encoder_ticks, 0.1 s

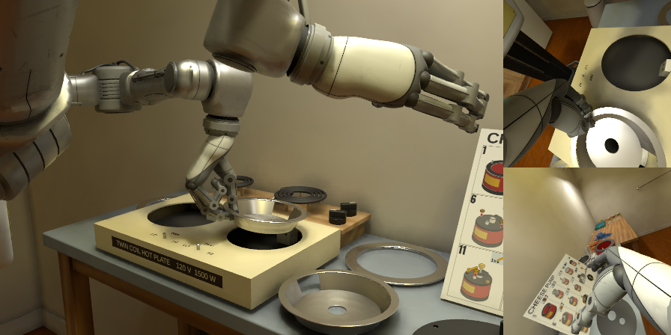R joints 33 128 -22 138 -126 70 -8, 487 -482 348, 89 2 -45, 1 -100 -2, 104, tips 9 -10 133, 25 112 135, 7 113 135, -11 113 131. L joints 85 19 -67 108 97 -99 -108, 502 -105 119, 40 -25 -88, 74 -48 47, 0, tips 17 -44 134, 26 -56 135, 7 -54 135, -11 -47 60. Torso joints 639. Base. Camera -81 -773 412, 67 70 -23, 72 -70 -2
2424,3509,1803,3619,614,2847,1962,104,9,-10,133,25,112,135,7,113,135,-11,113,131,3020,2270,1285,3272,3147,919,824,0,17,-44,134,26,-56,135,7,-54,135,-11,-47,60,639,0,0,2048

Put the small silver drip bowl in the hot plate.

2424,3510,1803,3619,614,2847,1962,104,9,-10,133,25,112,135,7,113,135,-11,113,131,3019,2270,1284,3273,3146,919,822,0,19,-88,107,21,-37,125,3,-29,117,-11,-46,60,639,0,0,2048
